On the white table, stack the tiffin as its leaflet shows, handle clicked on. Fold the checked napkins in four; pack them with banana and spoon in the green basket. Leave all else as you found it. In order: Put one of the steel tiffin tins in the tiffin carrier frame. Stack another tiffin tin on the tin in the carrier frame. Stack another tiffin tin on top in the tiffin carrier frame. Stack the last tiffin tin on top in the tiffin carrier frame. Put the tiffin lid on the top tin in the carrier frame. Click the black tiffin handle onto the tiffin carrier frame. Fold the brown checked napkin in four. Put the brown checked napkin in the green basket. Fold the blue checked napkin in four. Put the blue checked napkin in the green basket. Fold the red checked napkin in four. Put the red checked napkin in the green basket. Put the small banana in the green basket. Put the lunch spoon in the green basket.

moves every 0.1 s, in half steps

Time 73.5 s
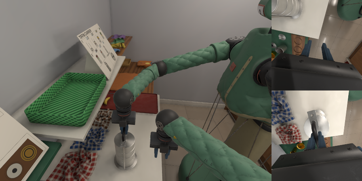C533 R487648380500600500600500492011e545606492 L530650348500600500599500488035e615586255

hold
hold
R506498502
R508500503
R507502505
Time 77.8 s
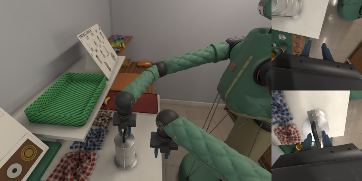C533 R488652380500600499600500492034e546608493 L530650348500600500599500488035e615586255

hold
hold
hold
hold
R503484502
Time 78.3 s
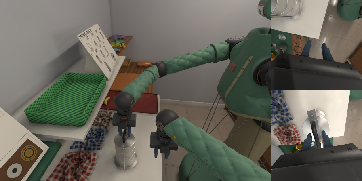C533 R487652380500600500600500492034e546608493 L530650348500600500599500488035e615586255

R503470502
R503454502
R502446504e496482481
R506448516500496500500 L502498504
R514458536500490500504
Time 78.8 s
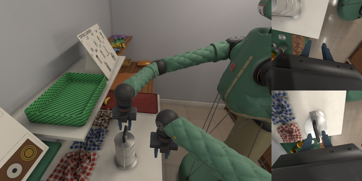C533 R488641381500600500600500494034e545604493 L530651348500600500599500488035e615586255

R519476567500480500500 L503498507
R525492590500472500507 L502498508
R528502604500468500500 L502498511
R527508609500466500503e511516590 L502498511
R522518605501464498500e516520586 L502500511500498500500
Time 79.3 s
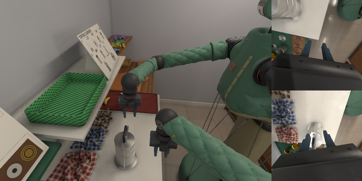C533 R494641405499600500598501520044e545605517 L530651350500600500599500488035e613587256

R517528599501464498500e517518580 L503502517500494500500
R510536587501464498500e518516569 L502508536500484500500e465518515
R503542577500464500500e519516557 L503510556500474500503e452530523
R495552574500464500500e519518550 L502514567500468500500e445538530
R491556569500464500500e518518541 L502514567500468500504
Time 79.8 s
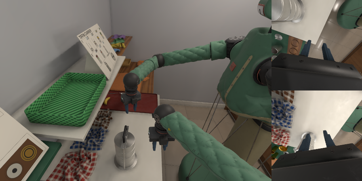C533 R494652426500600500586500550044e551609537 L530654362500600500600500507039e606591260

R489564568501464498500 L504514568500468500500
R489562565500464500500 L505512567499468502500
R488564567500464500500 L505514567499466502500
R489564568500464500500 L504514568500466500500
R489564565500464500500 L502514567500468500500
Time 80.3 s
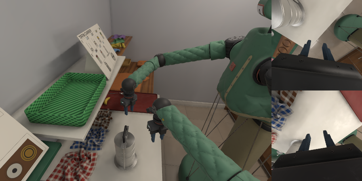C533 R490669443500600500566500575044e556613550 L530658379500600500593500536039e594601268

R486564566500464500500 L502514567500468500503
R486564566500464500500 L499514565500468500500
R486560563499466502500 L496516563500468500504
R481560562499464502500 L492518560500468500500e454534546
R473550559500466500500 L489520558502468501500e457534548
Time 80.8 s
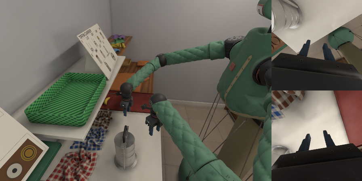C533 R485686459500600500538500593044e562616559 L528663395500600500579500561043e582611279

R465540554500472500500 L482522558502466501500
R458530546500480500500 L476528559500466500500
R447522541502486501500 L468532560500464500500
R441514537501488503500 L460536558500464500500
R437508534499490502500 L455540554499464502500
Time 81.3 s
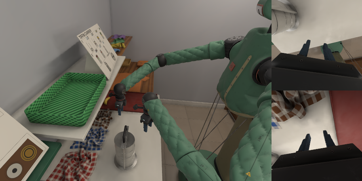C533 R472694470500600500523500597044e561616559 L519672410501600500556499583043e572621293

R433506534500490500500 L452542552499464502500
R431502533500490500500 L449542550500464500500
R431502533502490501500 L447540548502466501500
R437504532501490503500 L448538547501466503500
R446506526499492502500 L450536544499468502500
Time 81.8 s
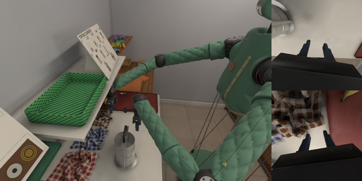C533 R454696478500600500514500599044e557614550 L505684422500600500527500596043e565631308

R463508518499494502500 L455532537500474500500
R482508509 L457526531499480502500e476516552
R497506505 L465518522501486503500e480510540
R501504503 L474510516501490503500
L489504509
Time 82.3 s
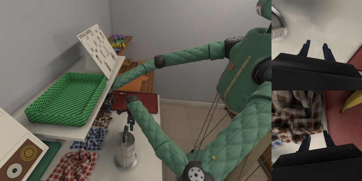C533 R450698480500600500512500599044e555614547 L496690428500600500513500599043e560635318

L495498504500498500500
hold
hold
R504506501
R503516502
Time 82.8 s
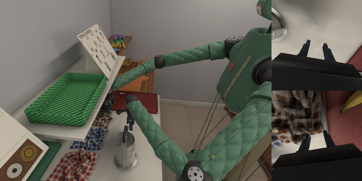C533 R450700480500600500512500599044e555615546 L496690428500600500512500599043e560635319

R505524503
R503524502
R504520501
R504510501
R503506502
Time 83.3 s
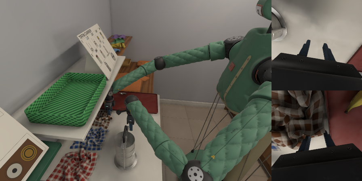C533 R450705480500600500512500599044e556617545 L495690428500600500512500599043e560635319

R503506502
R503506502 L503498502
R503506502
hold
hold
R503504502
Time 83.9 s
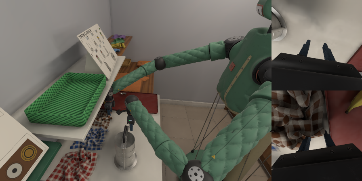C533 R450705480500600500512500599044e556618544 L496690428500600500512500599043e560635319

R503500502500500500494
L502496501
hold
hold
R503500502500500500495
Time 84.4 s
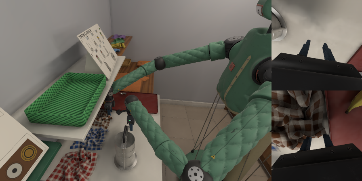C533 R450705480500600500512500599033e556618544 L496690428500600500512500599043e560635319

hold
R503500502500500500495
hold
R503500502500500500495
hold
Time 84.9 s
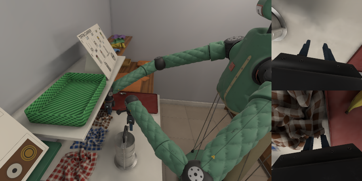C533 R450705480500600500512500599024e556618544 L496690428500600500512500599043e560635319

R503500502500500500495
hold
R503500502500500500494
hold
R503500502500502500495
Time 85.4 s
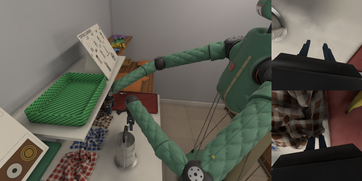C533 R450705480500600500512500599006e556618544 L496690428500600500512500599043e560635319

hold
R503500502500500500500
R503500502500500500495
hold
hold
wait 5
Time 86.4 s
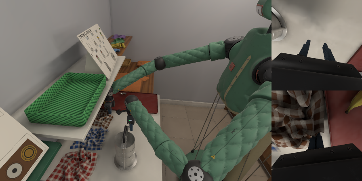C533 R450705480500600500513500599002e556618544 L496690428500600500512500599043e560635319

Le490490508
Le479466502
Le471450499
Le468444500
Le469444503
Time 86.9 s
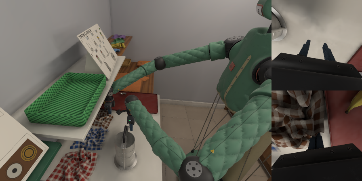C533 R450705480500600500513500599002e556618544 L496690428500600500512500599043e556626317

Le471444504
Le471446507
Le471442507
Le470442511
Le473446515
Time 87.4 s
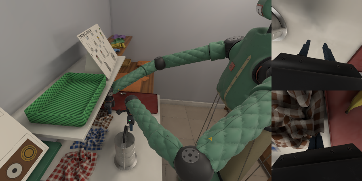C533 R450705480500600500513500599002e556618544 L496690428500600500512500599043e549610316

Le473448518
Le474444516
Le474444521
Le475444522
Le476444525
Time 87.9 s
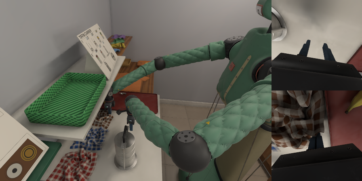C533 R450705480500600500513500599002e556618544 L496690428500600500512500599043e544594318

Le476446527
Le481464528
Re497514473
hold
R504500501
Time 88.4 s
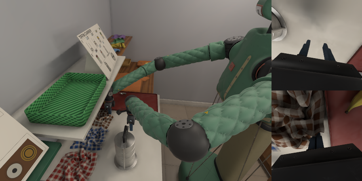C533 R450705480500600500513500599002e556618544 L496690428500600500512500599043e541585320

hold
hold
L493500507
L480504511500500500496
L463508518e483510539
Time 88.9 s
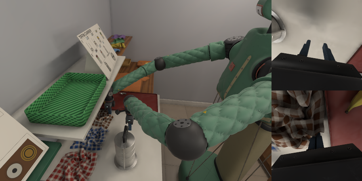C533 R450705480500600500513500599002e556618544 L493691429500600500512500599039e540586322

R503500502 L450512524500500500494
L435516530
L430520531499500502496
L428518533e477528572
L430518531e477530579
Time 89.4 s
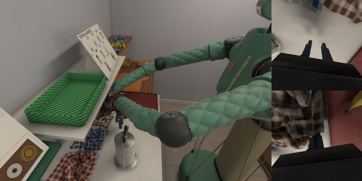C533 R450705480500600500513500599002e556618544 L475696437500600500512500599032e535589335

L428516530e480530578
L432514528e483534578
L435510523e486532573
L439506518502500501497e487530571
L443504516e489528568
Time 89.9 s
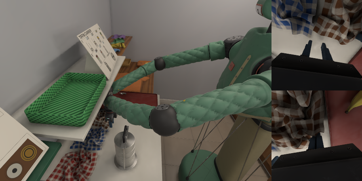C533 R450705480500600500513500599002e556618544 L457700443501600501512499599032e531594349

L446502514
L459500510499500502500
L471498507
L487498505
hold
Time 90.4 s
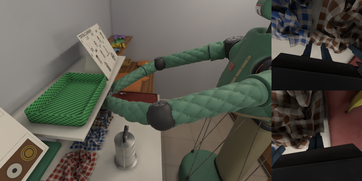C533 R450705480500600500513500599002e556618545 L449701445500600500512500599029e530596358

hold
hold
L503504499
L503512499
L503516499
L503514499
